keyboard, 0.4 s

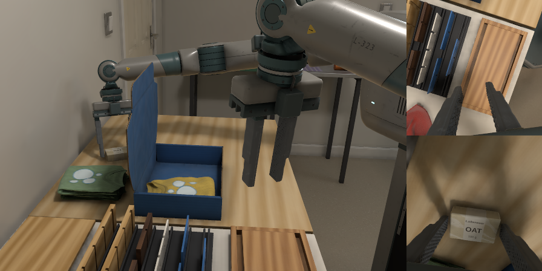R -265 536 1173, 11 96 -27, 93 0 37, 91. L 105 296 570, -4 99 9, 92 0 39, 41. Base. Camera 557, 1 37 93, 100 -3 0

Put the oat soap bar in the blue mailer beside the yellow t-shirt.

R> x6
